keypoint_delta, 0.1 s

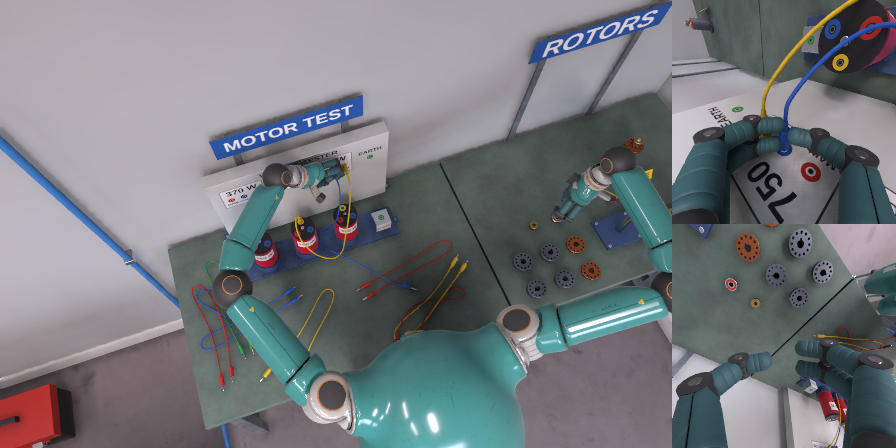R 525 1276 639, -21 98 3, -45 -7 -89, 22, tips 0 -20 129, 12 19 131, -12 19 131. L -69 1305 769, 59 69 41, -68 70 -21, 4, tips 0 12 131, 12 -8 131, -12 -10 132. Base. Camera 1548, -5 90 43, 100 5 0

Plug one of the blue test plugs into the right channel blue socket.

R500501501501500504497499496t500500500i500500500m500500500 L496500511502497502496503500t500483488i500512493m500515491 B500500500
